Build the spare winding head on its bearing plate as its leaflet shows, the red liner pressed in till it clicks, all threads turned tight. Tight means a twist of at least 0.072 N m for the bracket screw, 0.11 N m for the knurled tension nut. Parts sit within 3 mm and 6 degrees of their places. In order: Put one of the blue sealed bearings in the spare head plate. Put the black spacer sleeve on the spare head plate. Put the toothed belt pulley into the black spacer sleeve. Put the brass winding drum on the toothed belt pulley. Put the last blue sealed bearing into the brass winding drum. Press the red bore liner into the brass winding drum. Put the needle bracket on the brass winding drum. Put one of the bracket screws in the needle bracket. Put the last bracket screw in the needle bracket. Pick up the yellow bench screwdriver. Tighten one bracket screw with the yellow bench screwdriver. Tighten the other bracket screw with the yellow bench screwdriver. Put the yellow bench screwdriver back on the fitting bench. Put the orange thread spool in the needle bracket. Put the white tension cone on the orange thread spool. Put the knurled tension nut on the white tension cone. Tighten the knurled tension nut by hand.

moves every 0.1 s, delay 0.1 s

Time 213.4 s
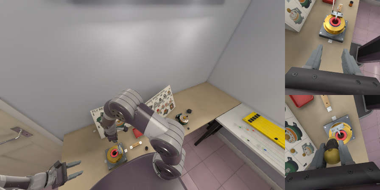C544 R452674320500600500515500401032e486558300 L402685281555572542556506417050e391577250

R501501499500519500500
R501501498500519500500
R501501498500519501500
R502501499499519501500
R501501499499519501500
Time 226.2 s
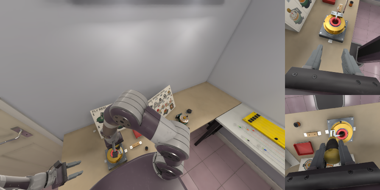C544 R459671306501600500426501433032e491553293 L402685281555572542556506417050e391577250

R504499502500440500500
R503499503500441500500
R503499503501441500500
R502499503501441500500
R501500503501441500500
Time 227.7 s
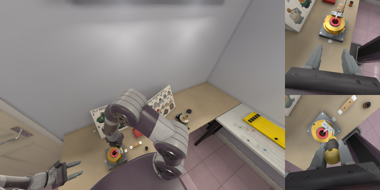C544 R458672310501600500599499486032e489554295 L402685281555572542556506417050e390577250

R503505499500524500500
R504505499500546501500
R504505498500557501500
R504505498500560500500
R503505498500561500500
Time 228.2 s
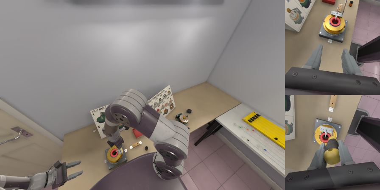C544 R459672309500600500562500422032e490554295 L401685281555572542556506417050e390577250

R502505498500560500500
R502505498500560500500
R501505498500560500500
R501505498500560499500
R500505498500560499500
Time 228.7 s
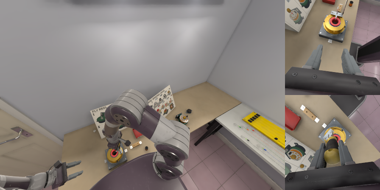C544 R459672307499600500461500408032e490554294 L402684281555572542556506417050e390577250

R500505499500561499500
R500505499499560499500
R501505500499560499500
R501505500499560499500
R501505500499560499500
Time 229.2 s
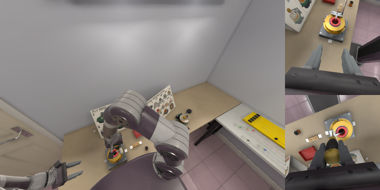C544 R457672307499600500400499491032e489554293 L402684281555572542556506417050e391577250

R501505501499560498500
R501505501499560498500
R502505502499561499500
R503505502498560499500
R503505502498560499500
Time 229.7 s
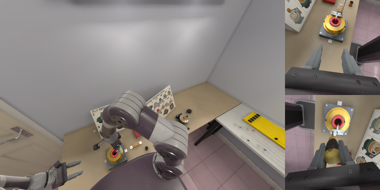C544 R456672308499600501445498584032e489554294 L402685281555572542556506417050e391577250

R503505502498561499500
R504505501498556499500
R504505500498536499500
R504505499499515499500
hold
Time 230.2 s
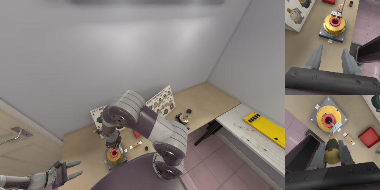C544 R456672309500600501517499599032e488555294 L402685281555572542556506417050e390577250

hold
hold
R503503499
R503502500
R503500500
R503498500
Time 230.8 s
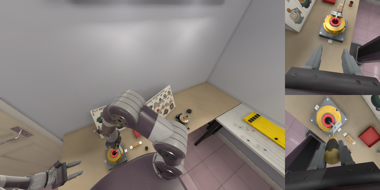C544 R456672309500600501517499598032e489555294 L402684281555572542556506417050e391577250

R502496500
R501495501
R501495501
R501495501
hold
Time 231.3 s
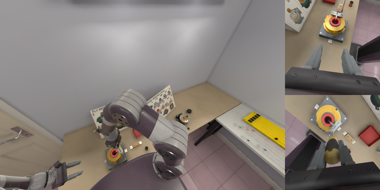C544 R456670310501600500518499598032e489554294 L402684281555572542556506417050e391577250

hold
hold
hold
R501499498500476500500
R501499497500452500500
R501499496500442500500
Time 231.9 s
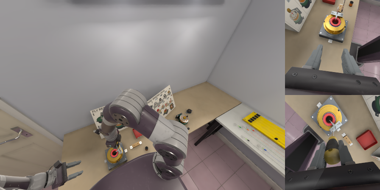C544 R456670309501600501484500599032e490554294 L402684281555572542556506417050e391577250

R502499496500442500500
R503499496500442500500
R504499497500441500500
R504500497500441500500
R504500498500442500500
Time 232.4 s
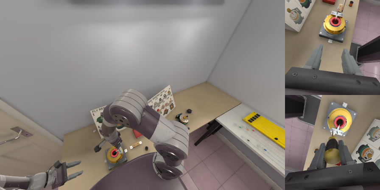C544 R457670308500600500406500534032e490553293 L402684281555572542556506417050e391577250

R504499499500442499500
R505499499500441499500
R505499500500441500500
R505499501500441500500
R504499502501441500500
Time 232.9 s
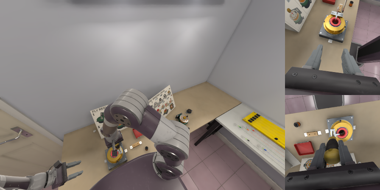C544 R458670307501600500425500434032e491553293 L402684281555572542556506417050e391577250

R504499502501441500500
R504499502500442500500
R503499503500442500500
R502500503501441500500
R501500503501441500500
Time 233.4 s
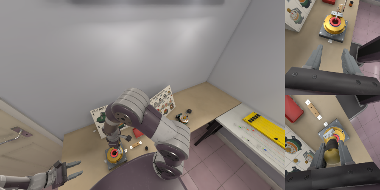C544 R459670309500600500522500402032e491553294 L402685281555572542556506417050e391577250

R501499503501441500500
R500499503501441500500
R499499503501441500500
R499499502500445500500
R500499501500466500500
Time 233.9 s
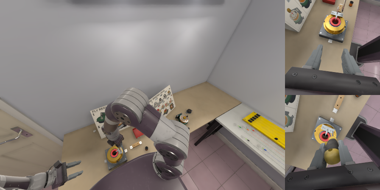C544 R458670310501600500596499471032e491553295 L402685281555572542556506417050e391577250

R501499500500487500500
hold
hold
hold
R501501499
R500503497
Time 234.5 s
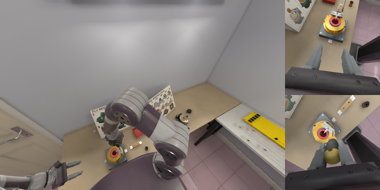C544 R458670310501600500598499482032e490553295 L402685281555572542556506417050e391577250

R499504497
R499503498500499501500
R500504499
R502504499
R502505499
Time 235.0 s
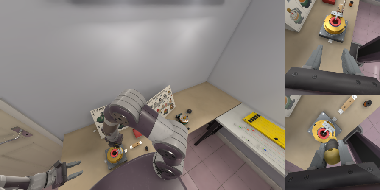C544 R457673310500600500599500483032e489555295 L402685281555572542556506417050e391577250

R502505500
R501499500
hold
hold
hold
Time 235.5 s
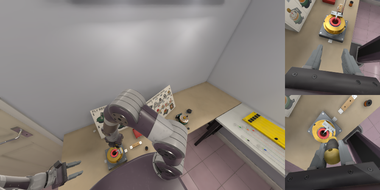C544 R457673310500600500599500483032e489555295 L402685281555572542556506417050e391577250

hold
hold
R502500499
R502501499501504500500
R503501499500524500500
R504501499500546500500
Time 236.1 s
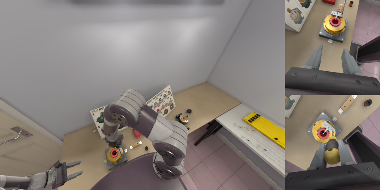C544 R457673309500600500597500477032e489555295 L402685281555572542556506417050e391577250

R504501499499557500500
R504501498499559500500
R503501497499559500500
R503501497500560500500
R502501497499560500500
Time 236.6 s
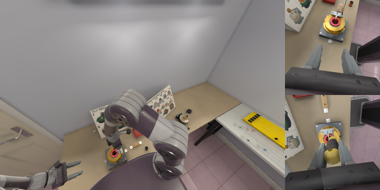C544 R458673309500600501532500405032e489554294 L402685281555572542556506417050e391577250

R502501497499559500500
R501501497499559500500
R501501497499560500500
R500501497499559500500
R499501498499559500500
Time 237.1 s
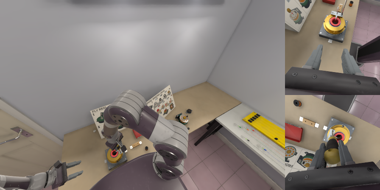C544 R458673307500600501432501427032e489554294 L402685281555572542556506417050e391577250

R499501498499559501500
R499501499499559501500
R499501499499559501500
R499501500499559501500
R499501501499560501500
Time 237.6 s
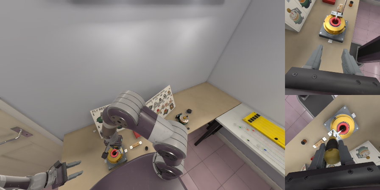C544 R457673307500600501403500525032e488555293 L402684281555572542556506417050e391577250

R499501501499560501500
R499501501499559500500
R500501502500559500500
R501502502500560501500
R502502502500556501500
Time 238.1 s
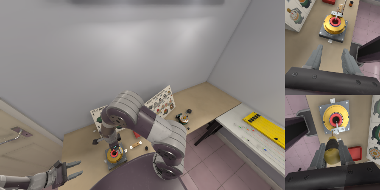C544 R456673308501600500475500597032e487555294 L402685281555572542556506417050e391577250

R502501502500535501500
R501501501500514500500
hold
hold
hold
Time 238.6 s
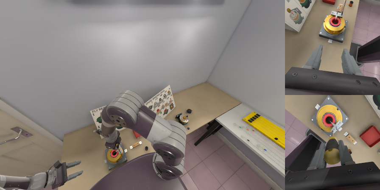C544 R456673308501600500517500598032e487555294 L402685281555572542556506417050e391577250

R502496500500499501500
R502492499500494501500
R502492498500476500500
R502496497500456499500
R501499497500445500500
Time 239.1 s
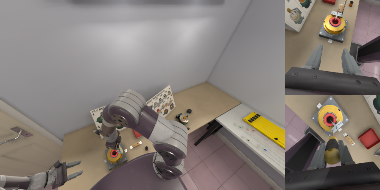C544 R456671308501600500494500600032e489554293 L402684281555572542556506417050e391577250

R502500497500441500500
R503499498500441500500
R504499498500441500500
R504499498500441500500
R504500498500441500500
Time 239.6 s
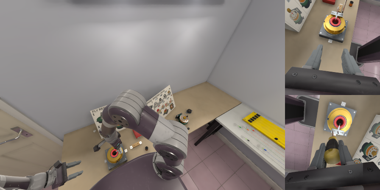C544 R457671307500600500410500543032e489553293 L402684281555572542556506417050e391577250

R504500499500442500500
R505499500501441500500
R505499501501441500500
R504500501500441499500
R503500502500441499500
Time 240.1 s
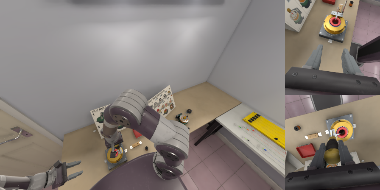C544 R458671307500600500419500441032e490553293 L402684281555572542556506417050e391577250

R503499503501441500500
R503499503501441500500
R502499502501441500500
R501499502500441500500
R500500503500441500500
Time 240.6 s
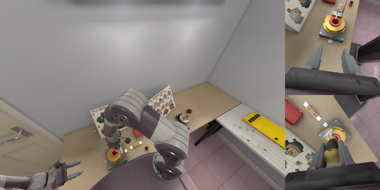C544 R459671308500600500514500401032e490553294 L402684281555572542556506417050e391577250

R500500503501441500500
R500499502501440500500
R499499501501441500500
R499500501501445500500
R500501500500465501500
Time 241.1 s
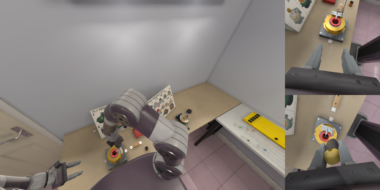C544 R458672309501600500594499465032e489554295 L402685281555572542556506417050e391577250

R501501500500486501500
R501503500
R501503499500500500500
R501503499
R502502500500504500500
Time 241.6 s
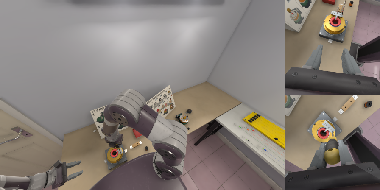C544 R457673309500600500599500486032e488555295 L402685281555572542556506417050e391577250

R503502499500524500500
R504502499500546500500
R504502498499557500500
R504502498499559500500
R504502497499560500500
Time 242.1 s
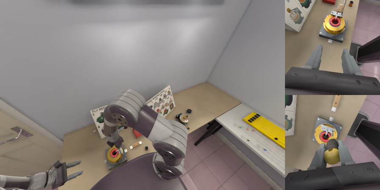C544 R458673309500600500570500429032e489555295 L402685281555572542556506417050e390577250

R503502497499560500500
R502502497499560500500
R502502497499559500500
R501502497499560501500
R501502497499561501500
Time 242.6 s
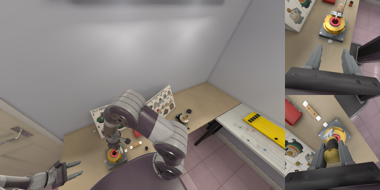C544 R458673308500600501471501404032e489554294 L402685281555572542556506417050e391577250

R500502497499560500500
R499502498499559500500
R499502498499559501500
R499502499499560501500
R499502500499560501500
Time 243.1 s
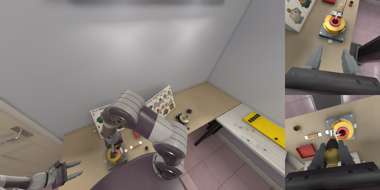C544 R457673307501600501402501481032e488555294 L402685281555572542556506417050e391577250

R499502500499560501500
R499502500499561501500
R499502501499560501500
R500502502499560501500
R500502502499560501500
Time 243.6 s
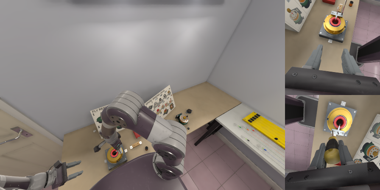C544 R456673307501600500436500577032e487555294 L402684281555572542556506417050e391577250

R501502502500560501500
R501502502500556500500
R501502502500537500500
hold
R502502500
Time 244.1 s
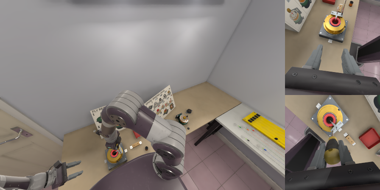C544 R456673308501600500517500599032e487555295 L402685281555572542556506417050e391577250

hold
R502501500
R502497500
R502492500500495500500
R502492498500476500500
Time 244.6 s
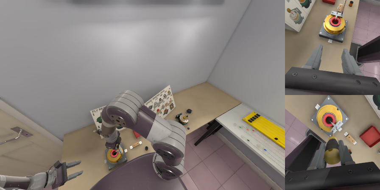C544 R456673308501600500516500599032e488554294 L402684281555572542556506417050e391577250

R502496497500455500500
R502499496500445500500
R502499497500442500500
R503499497500441500500
R503500498500441500500
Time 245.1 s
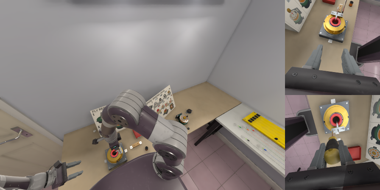C544 R456671307500600500436500577032e489554293 L402684281555572542556506417050e391577250

R504500498500442500500
R505499499500442500500
R505499500501441500500
R504500500501441500500
R504500500501441499500
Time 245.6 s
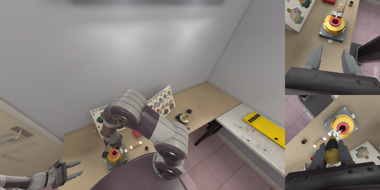C544 R458671307500600500402500480032e490553293 L402684281555572542556506417050e391577250

R504499501500440499500
R503499502500441500500
R503499503500441500500
R503500503501441500500
R502500503501441500500
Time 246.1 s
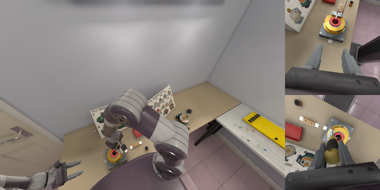C544 R459672308500600500471500404032e490553294 L402684281555572542556506417050e391577250

R501499502501441500500
R500499502501440500500
R500499502501440500500
R499499502501441500500
R499499502500441500500
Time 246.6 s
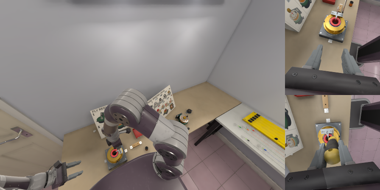C544 R458672309500600500571500430032e490554294 L402685281555572542556506417050e391577250

R499500501500445500500
R500501500500465500500
R501502500
R502503500
R502504499500500501500
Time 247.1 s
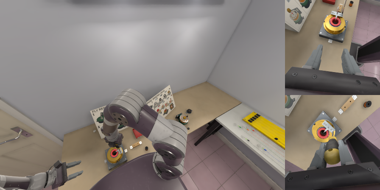C544 R457673310501600500599499485032e489555295 L402685281555572542556506417050e391577250

R501503499
R501502499500503500500
R502502499500524500500
R504502499500546500500
R504502499499557500500
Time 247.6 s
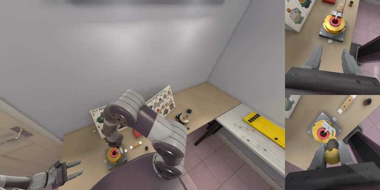C544 R458673309500600501593500464032e488555295 L402685281555572542556506417050e390577250

R504502498499560500500
R504502497499560500500
R503502497499560500500
R502502497499560500500
R502502497499560500500
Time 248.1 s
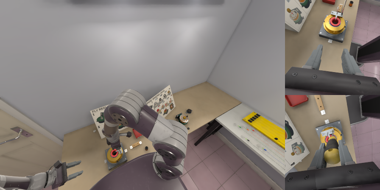C544 R458673308500600500513500401032e489554295 L402685281555572542556506417050e390577250

R501502497499560500500
R500502497499559500500
R500502497499560500500
R500502498499560501500
R500502498499560501500
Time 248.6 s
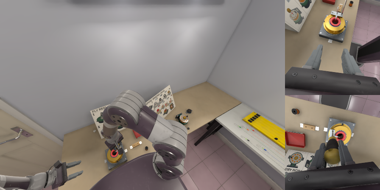C544 R458673307501600501419501442032e488554294 L402685281555572542556506417050e391577250

R499502499499560501500
R498502499499560500500
R498502500499560500500
R499502501499560501500
R500502501499560501500
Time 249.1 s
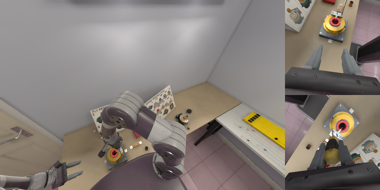C544 R456673307501600501410501544032e487555294 L402685281555572542556506417050e391577250

R500502502499560501500
R500502502500560501500
R501502502500560500500
R501502502500556500500
R502502502500536501500
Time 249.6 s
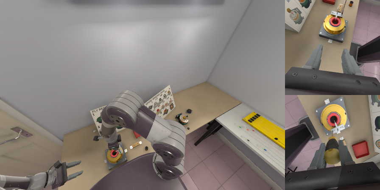C544 R456674308501600500495500600032e487555295 L402685281555572542556506417050e391577250

R502502501500515501500
hold
hold
R501497500500499500500
R502492500500494500500
